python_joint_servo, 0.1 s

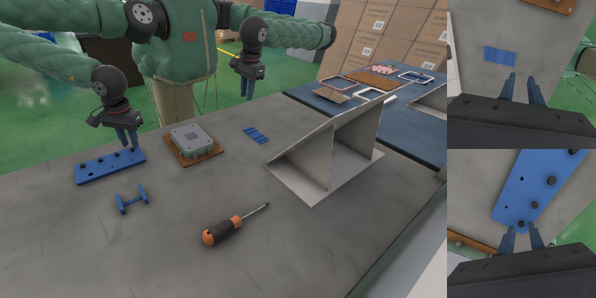R joints 36 102 -51 135 87 -72 -89, 449 -529 44, 0 0 -100, -82 -57 0, 28. L joints 85 19 -82 115 88 -98 -4, 588 -115 141, 0 0 -100, -99 17 0, 26. Torso joints 575. Camera 1042 -679 473, -54 54 -64, 69 72 3
right.servo_j([0.628, 1.789, -0.897, 2.348, 1.512, -1.262, -1.549])
right.gripper.move(0.028)
left.servo_j([1.487, 0.334, -1.427, 2.009, 1.542, -1.707, -0.071])
left.gripper.move(0.026)
torso.move(0.575)

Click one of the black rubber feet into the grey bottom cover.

right.servo_j([0.616, 1.783, -0.908, 2.346, 1.493, -1.246, -1.539])
